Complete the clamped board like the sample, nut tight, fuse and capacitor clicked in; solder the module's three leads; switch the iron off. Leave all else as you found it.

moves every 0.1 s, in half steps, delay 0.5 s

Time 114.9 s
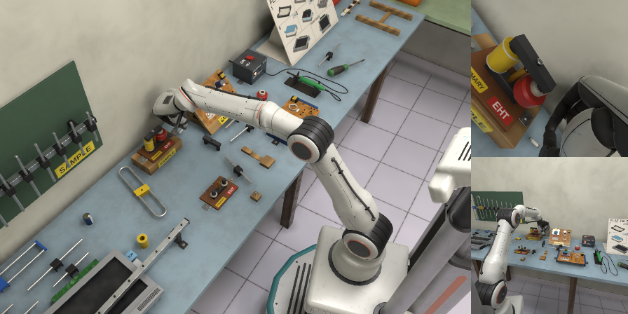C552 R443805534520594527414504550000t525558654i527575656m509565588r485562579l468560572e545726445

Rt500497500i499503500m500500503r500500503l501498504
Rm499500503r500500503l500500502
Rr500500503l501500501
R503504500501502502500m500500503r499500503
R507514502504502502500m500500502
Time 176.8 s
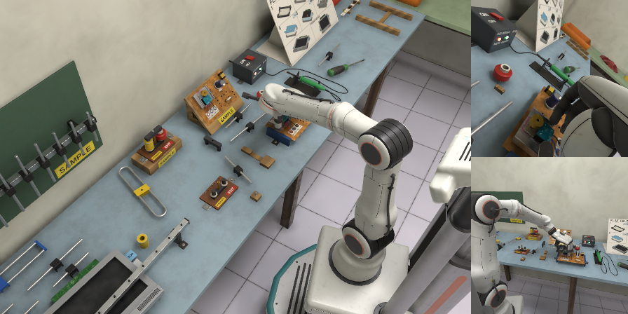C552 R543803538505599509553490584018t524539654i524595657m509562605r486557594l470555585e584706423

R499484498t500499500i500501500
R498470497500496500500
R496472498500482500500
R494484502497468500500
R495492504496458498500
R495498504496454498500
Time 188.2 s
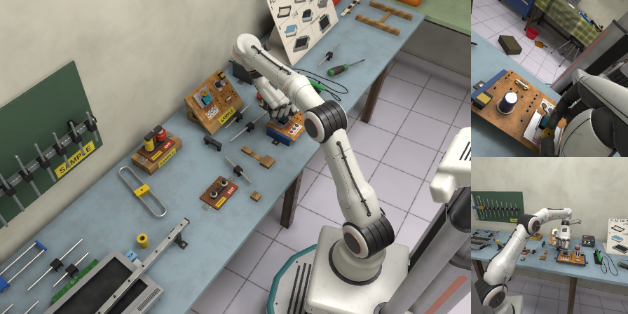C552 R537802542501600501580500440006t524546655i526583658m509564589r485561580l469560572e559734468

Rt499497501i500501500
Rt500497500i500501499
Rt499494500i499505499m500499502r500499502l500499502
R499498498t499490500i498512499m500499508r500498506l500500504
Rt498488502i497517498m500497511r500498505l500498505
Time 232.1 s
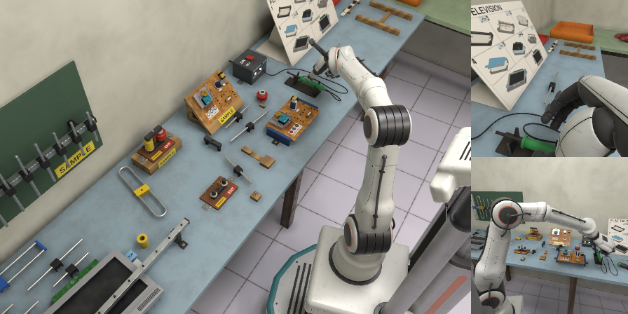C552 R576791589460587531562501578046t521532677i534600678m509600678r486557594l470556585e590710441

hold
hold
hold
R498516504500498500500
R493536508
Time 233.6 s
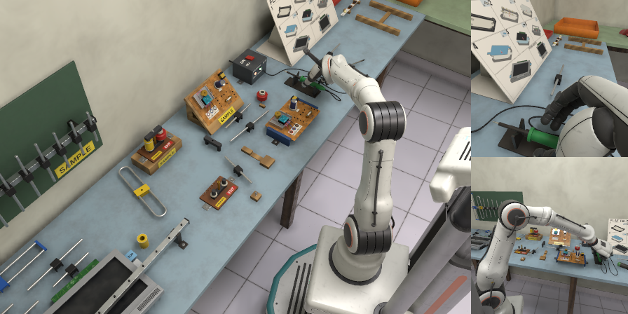C552 R572803593460587530561500579042t521535677i533598678m509598678r486557594l470556585e589713448

Rt500506500i500494500m500495500
hold
Rt500506500i500494500m500495500
Rt500505500i500494500m500495500
Rt500504500i500494500m500495500
Rt500504500i500493500m500495500
Rt500504500i500493499m500495500
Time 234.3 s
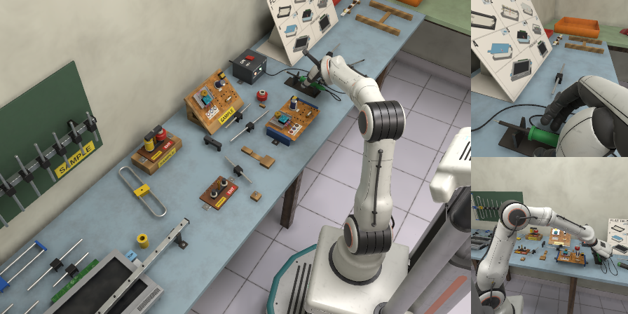C552 R572804593460587530561500579036t521538677i533595678m509596678r486557594l470556585e589713448

Rt500501500i500498499m500495500
Rt500499500m500495500
Rm500499500
Rt502520494i499490497m500493496r500500498l500500498
Rt504538486i497482494m499486493r500500496l501500496
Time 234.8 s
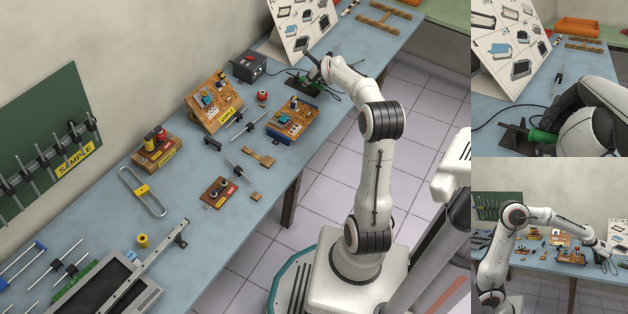C552 R572804593460587530561500579021t521544677i533586679m509588678r486557594l470556585e589713448

Rt506550478i496476491m499479489r500500496
Rt506547479i495476490r500500496l501501496
Ri495475490m498478489r500500496l501501496
Rt505545479r500501496
Rr500501496l500501497
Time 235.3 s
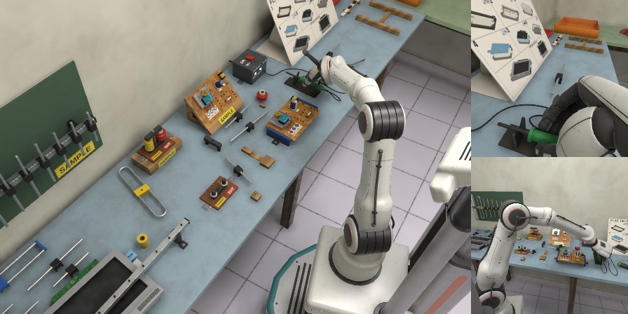C552 R572804593460587530561500579017t521546676i534584678m509584677r486557593l470556584e589713448

Rr500501496l500501497
hold
Rm499477488r500501496l500501497
hold
R502498499
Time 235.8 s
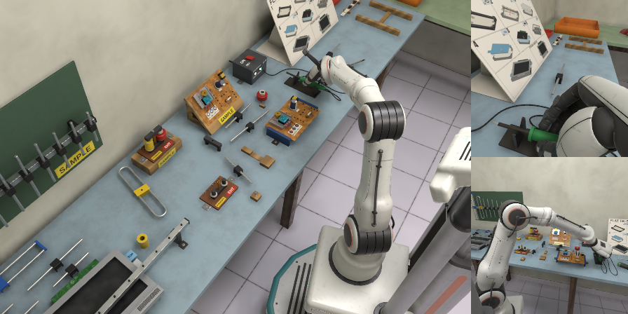C552 R572803593460586530561500579015t521548676i533584678m509584678r486557586l470557578e589713448

Rr499502498l500501499
R502498499
hold
hold
R500480497
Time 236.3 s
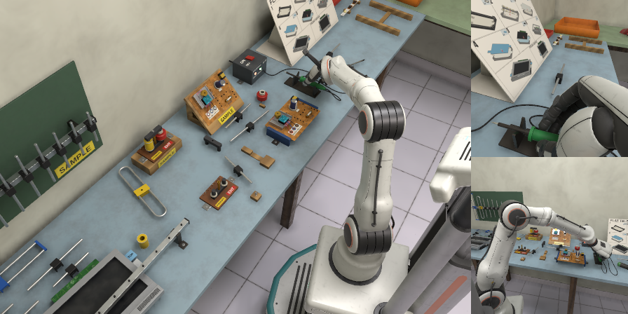C552 R572803593460586530561500579015t521548676i533584678m510585678r486558581l469559573e589713448

R500458497
R501434494500498497500
R500426487501494494500
R501434464501482484500
R502454439499472476500
R502468429500466473500
R502474426500462473500
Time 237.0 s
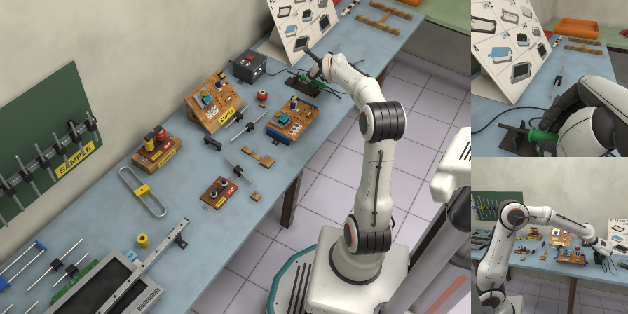C552 R572799593460586531561500579015t521548676i533584678m510585678r486560580l469560573e589712447

R502478426497462472500
R502478426494462475500
R502478426492460476500
R504478425492460476500
R504480425490462477500
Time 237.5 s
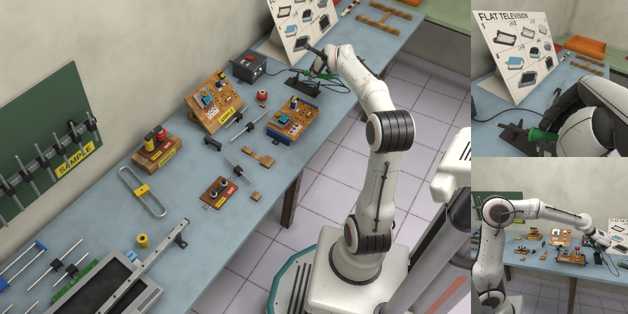C552 R573785581470592525545491589015t521548676i533584678m510585678r486560580l469560573e590708434

R502480426489462478500
R502486429487460480500
R502498436487464482500t505544480r500502499
R502520456489476488500
R502538479491488494500
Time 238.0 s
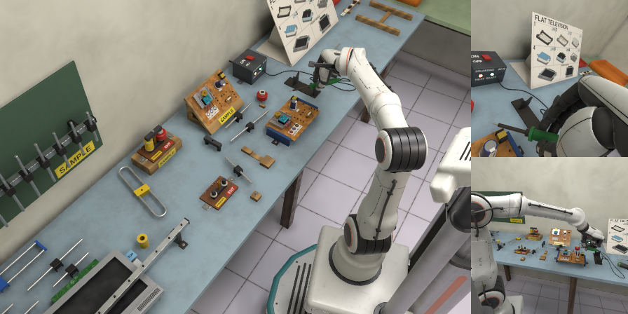C552 R575780560487598513507488599015t521548676i533584678m510585678r486560580l469560573e592705417

R501530492
R500510497
hold
hold
R500500500
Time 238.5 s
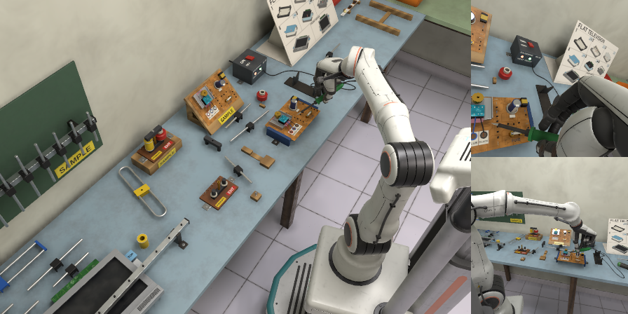C552 R576779543503600503475498597015t521548676i533584678m510584678r486561579l469560572e592705408

hold
hold
R498500501
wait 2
Rt504543480m497476487
hold
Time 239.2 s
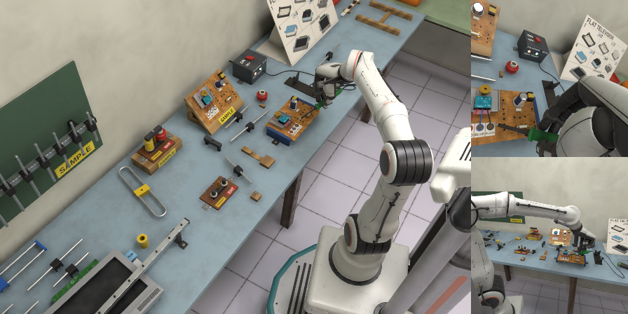C552 R576783542503600500473501596015t521548676i533584678m510584678r486561579l469560572e592705409

R500508500
R502524503
R502534503
R503528500
R502514499
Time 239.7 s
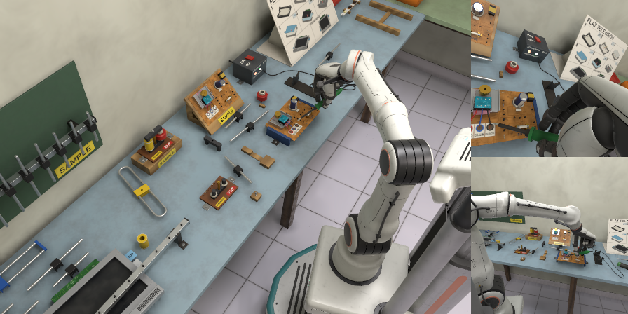C552 R576783542503600500473501596015t521548676i532584678m507584678r486561579l469560572e592705409

hold
hold
R500500500502500499500
hold
hold
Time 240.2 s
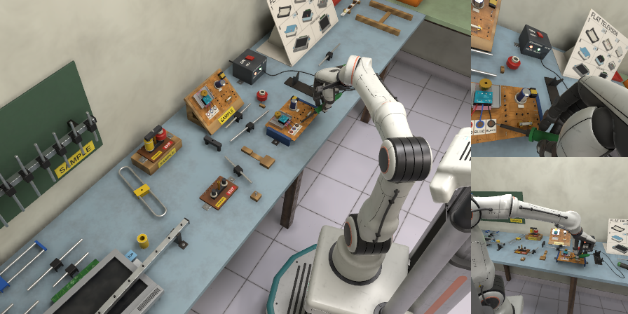C552 R577789543503600500473501596014t521549676i532584678m506584678r486561579l469560572e592705411

R496502498
R495502496t504542481m502477487
hold
hold
hold
R500502497
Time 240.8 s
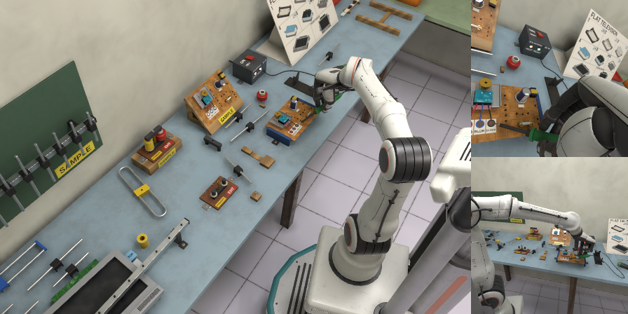C552 R577790543503600501473500596014t520549676i532583678m506584678r486561579l469560572e592705411

hold
R500502497
hold
hold
R500502497
R500504497
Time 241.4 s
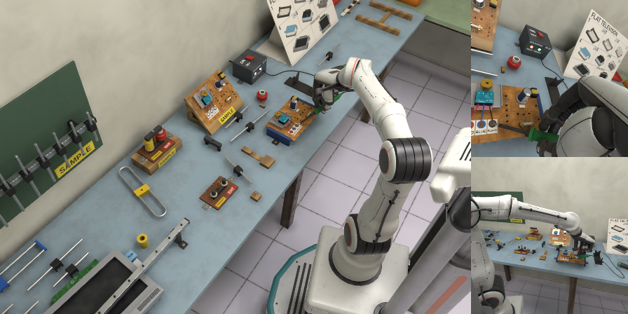C552 R576790542503600501473500596014t521549676i533583678m510584678r486561579l469560572e592705410

hold
Rm497476486
hold
hold
hold
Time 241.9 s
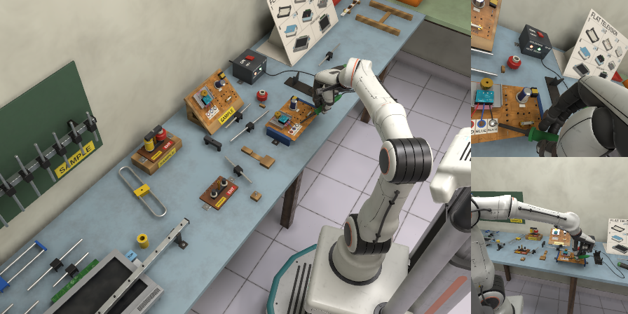C552 R577790542503600501473500596014t521549676i533583678m510584678r486561579l469560572e592705410

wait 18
R496490495
R494480492
R490488483
R485502476
R486512481
R488522487
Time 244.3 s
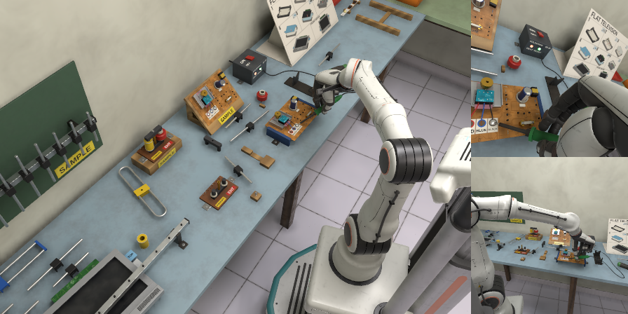C552 R577790542503600501473500596014t521549676i533583678m509584678r486561579l469560572e592705410

Rt506546479m498480491
R487520492
hold
hold
hold
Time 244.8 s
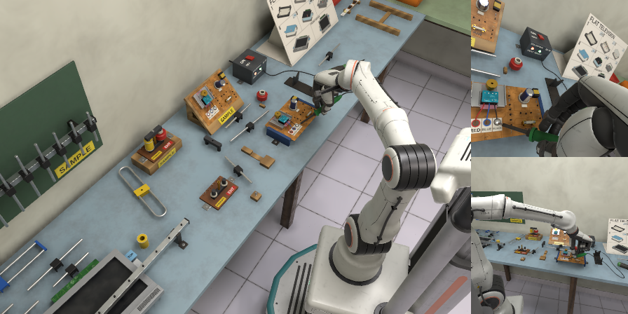C552 R576788539504600503474498596014t520548676i532583678m509583676r486561579l469560572e593705406

hold
hold
hold
hold
hold
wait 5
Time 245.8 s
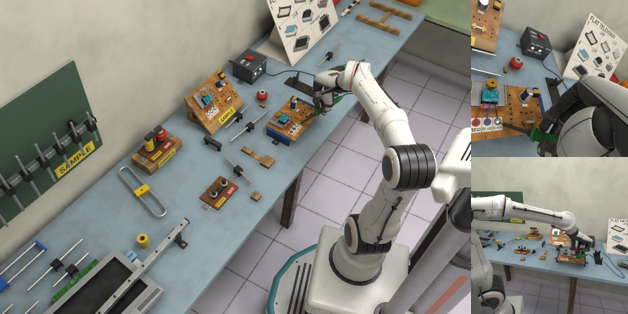C552 R576789539504600503474498596013t519548676i532582678m506583677r486561579l469560572e593705406

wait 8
R492512493
R498504497
R503498500
R507494502
R511486504
R512480503
R512478503
R510480503
R506486501
hold
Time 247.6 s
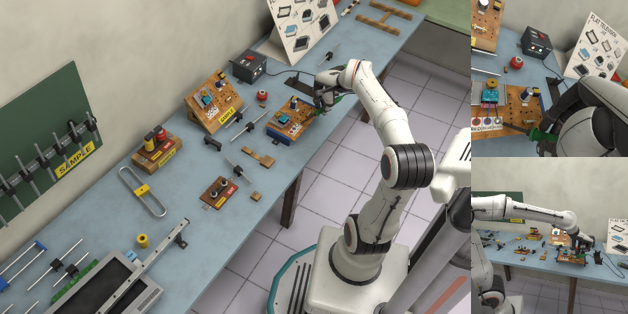C552 R576788539503600501473500596013t521548676i532583678m507583677r486561579l469560572e592706406

hold
hold
Rt505545479m501479489
hold
hold
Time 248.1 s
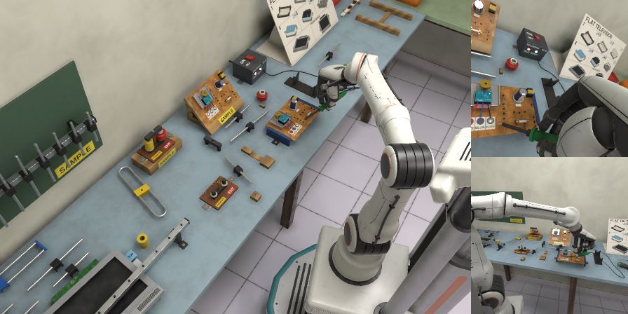C552 R579783540503600501473500596013t521549676i532583678m507583678r486561579l469560572e592705406

hold
hold
R486502491
R470504483
R467510480
R474512485
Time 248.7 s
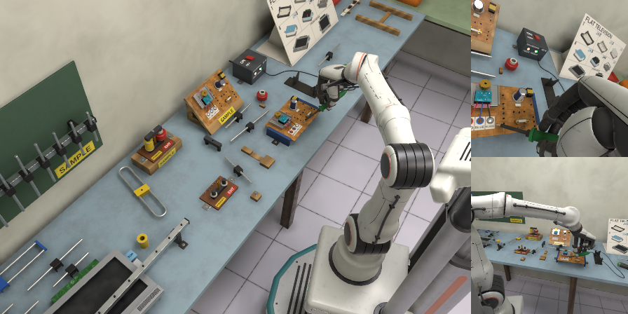C552 R579783540503600501473500596013t521548676i533583678m510584678r486561579l469560572e592705407

R486508491
hold
Ri497477490m498478488
hold
hold
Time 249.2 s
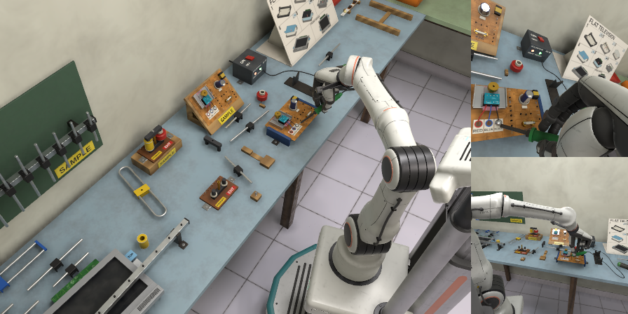C552 R575785537504600501473500596013t521548676i533582678m510584678r486561579l469560572e593706404

Ri495479491m497477487
R500500500
R499502506
R500506510
R500508510t506545479m496476487
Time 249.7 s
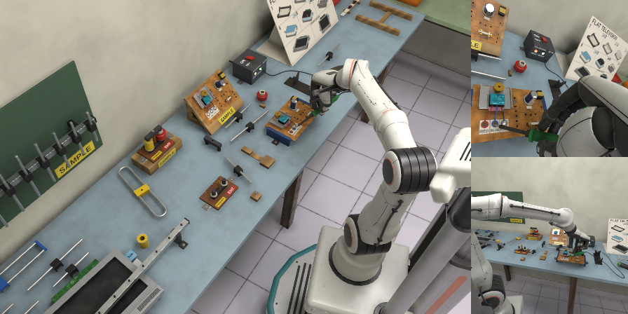C552 R573786536503600501473500596013t521548676i535582678m511584678r486561579l469560572e593706403

R500508507
R501508504
R500508500
R499506498
hold
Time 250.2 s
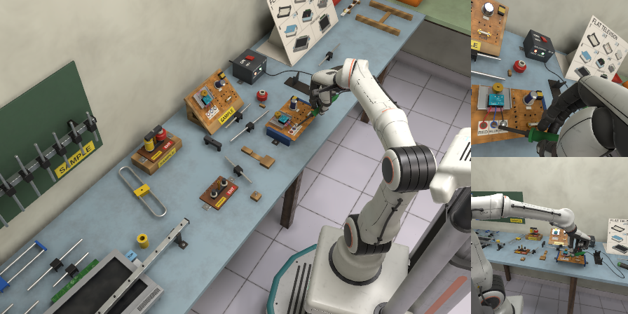C552 R573787537503600501473500596013t521548676i535582678m511584678r486561579l469560572e593706405

hold
hold
Rt508545479
hold
hold
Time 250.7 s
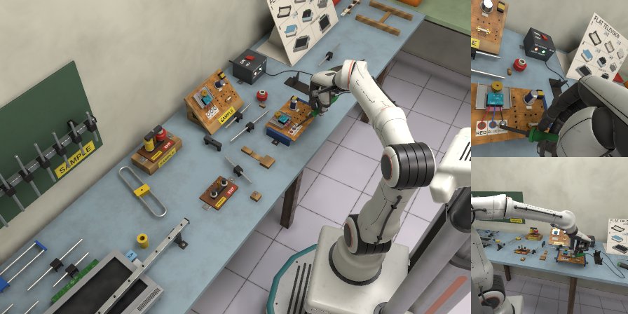C552 R573789538503600501473500596013t520549676i534582678m508584678r486561579l469560572e593705406

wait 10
R506490501
R508482501
R504476499
R497478492
R488486487
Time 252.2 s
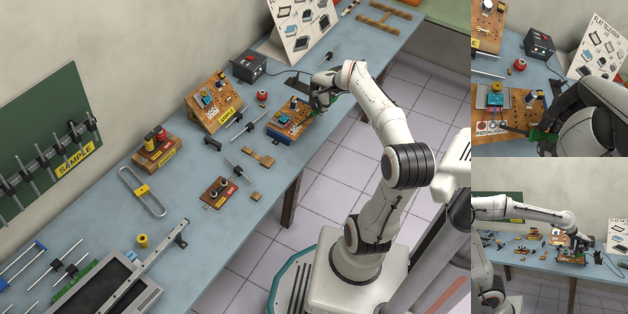C552 R573789538503600501473500596013t520549676i534582678m508584678r486561579l469560572e593705406

R481496482
R482504479
R484508482t509545479
hold
R498500497
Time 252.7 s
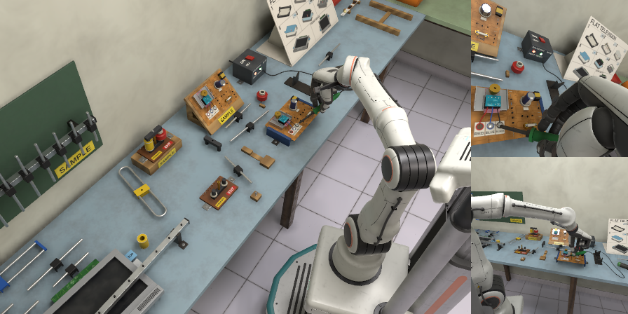C552 R573784538503600501473500596013t520549676i534582678m508584678r486561579l469560572e593705405

hold
hold
hold
R500506497
R501512494
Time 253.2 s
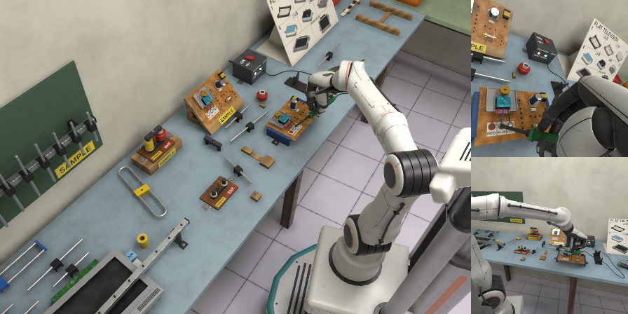C552 R570785534503600501473500596013t521549676i534582678m508584678r486561579l469560572e593706402

R501512494
R500508497
hold
R500502500
hold
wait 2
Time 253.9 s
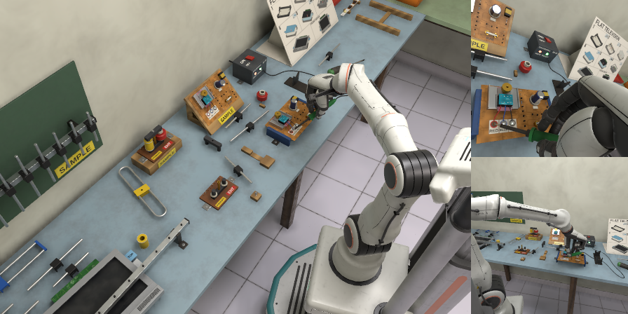C552 R570788533503600501473500596013t521549676i534582678m508584677r486561579l469560572e593706401

hold
hold
Ri495478491m499476486
hold
hold
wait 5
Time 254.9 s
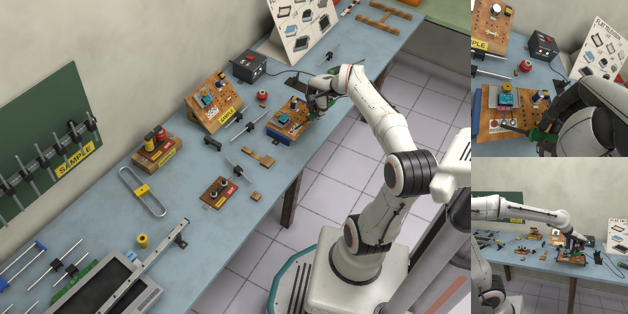C552 R570788533503600501473500596013t521549676i534582678m509584677r486561579l469560572e593706401

hold
hold
hold
R499500498
hold
R500500500
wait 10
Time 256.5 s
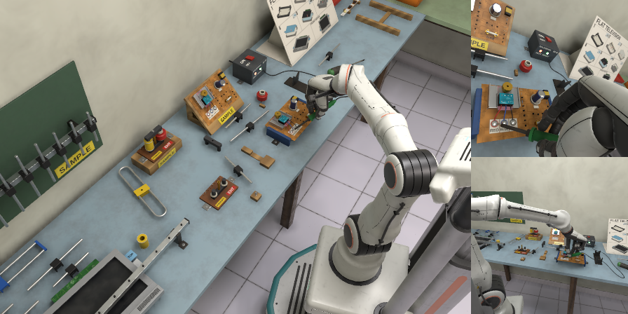C552 R570788533503600501473500596013t522549676i534582678m509584677r486561579l469560572e593706401

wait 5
R506488501
R510474503
R508458501
R505452504500502500500
R504456522504510505500
R505470544507520512500
R505492566510530517500
R503510580512536523500
R503520588512540526500
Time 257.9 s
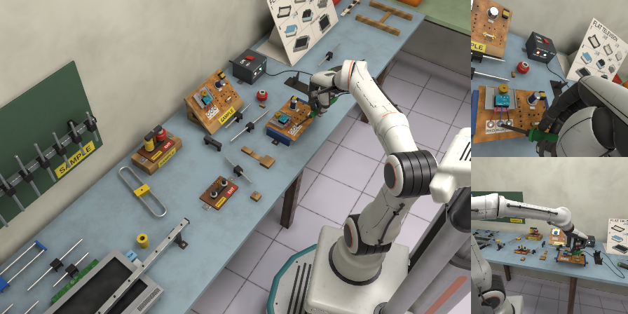C552 R571784534503600501473500596013t522549676i534582678m509584677r486561579l469560572e593706401

R505522586512542526500
R505522586512540529500
R505522586510540530500
R506522588507540530500
R503520588506540531500
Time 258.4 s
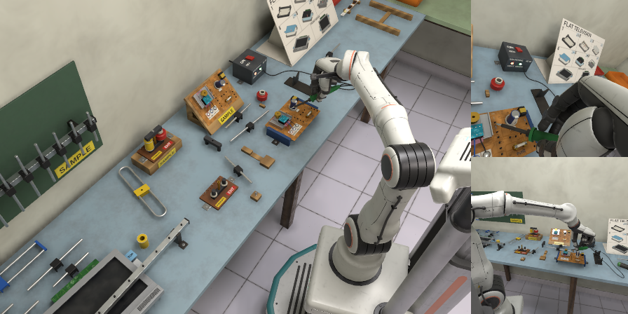C552 R572778548491599508494492599013t522549676i534582678m509584677r486561579l469560572e593705408

R505522586506538531500
R504524582504536532500
R504530562504528525500
R502536539502518516500t507544479m499476486
R500524517
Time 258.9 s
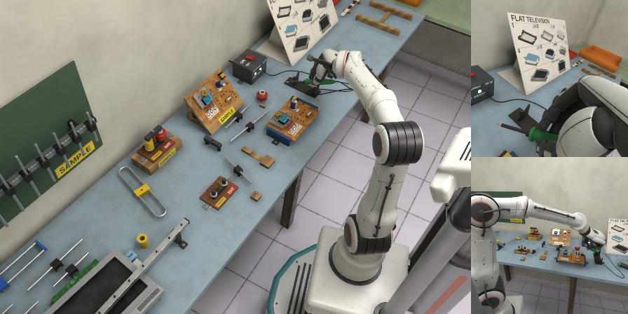C552 R572784572470593521534489594013t522549676i534582678m509584677r486561579l469560572e591706426

hold
hold
hold
hold
hold
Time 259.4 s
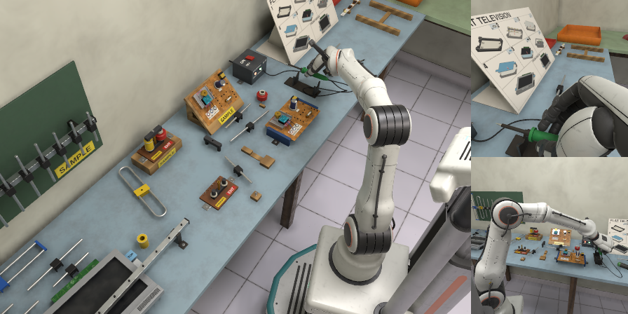C552 R572791592455583533559500581013t522548676i534582678m510584677r486561579l469560572e590711443

hold
R499496496
hold
Rt505545479i495479491m493476486
hold
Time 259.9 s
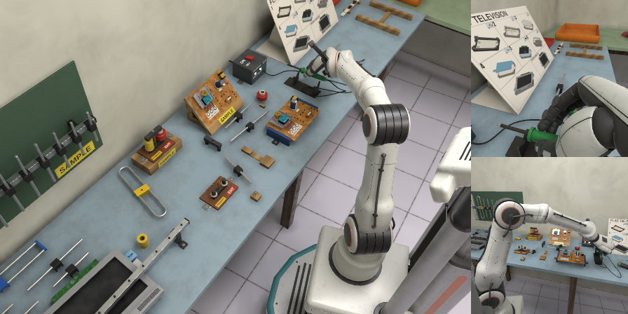C552 R572792593455583534560500580013t524548676i535582678m514583677r486561579l469560572e590711444

hold
hold
hold
hold
R500518500502496503500
R502538499505494506500m500477487
